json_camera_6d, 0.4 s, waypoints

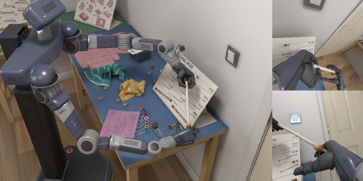R 275 188 1423, 54 -17 82, 77 -30 -57, 54, tips 60 -13 115, 21 56 125, 4 56 125, -10 38 61, -15 25 71. L 250 -7 1428, -4 96 -26, -90 -15 -41, 1, tips 18 -34 106, 19 -56 108, 7 -45 63, -10 -42 56, -22 -41 52. Base. Camera 1953, -2 -78 -63
{"right": {"position": [0.275, 0.188, 1.423], "rotation": [-0.345, -0.938, 0.029, 0.766, -0.300, -0.568], "gripper": 0.054, "thumb": [0.060, -0.013, 0.115], "index": [0.021, 0.056, 0.125], "middle": [0.004, 0.056, 0.125], "ring": [-0.010, 0.038, 0.061], "little": [-0.015, 0.025, 0.071]}, "left": {"position": [0.250, -0.007, 1.428], "rotation": [0.439, -0.217, -0.872, -0.898, -0.152, -0.414], "gripper": 0.001, "thumb": [0.018, -0.034, 0.106], "index": [0.019, -0.056, 0.108], "middle": [0.007, -0.045, 0.063], "ring": [-0.010, -0.042, 0.056], "little": [-0.022, -0.041, 0.052]}, "base": [0.000, 0.000, 0.000]}

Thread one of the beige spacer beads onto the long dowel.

{"right": {"position": [0.275, 0.188, 1.423], "rotation": [-0.344, -0.939, 0.029, 0.767, -0.299, -0.568], "gripper": 0.057, "thumb": [0.060, -0.013, 0.116], "index": [0.021, 0.062, 0.126], "middle": [0.004, 0.056, 0.124], "ring": [-0.011, 0.038, 0.054], "little": [-0.012, 0.024, 0.069]}, "left": {"position": [0.250, -0.006, 1.428], "rotation": [0.439, -0.216, -0.872, -0.897, -0.153, -0.414], "gripper": 0.000, "thumb": [0.018, -0.038, 0.104], "index": [0.020, -0.051, 0.105], "middle": [0.007, -0.045, 0.063], "ring": [-0.010, -0.042, 0.056], "little": [-0.021, -0.041, 0.052]}, "base": [0.000, 0.000, 0.000]}
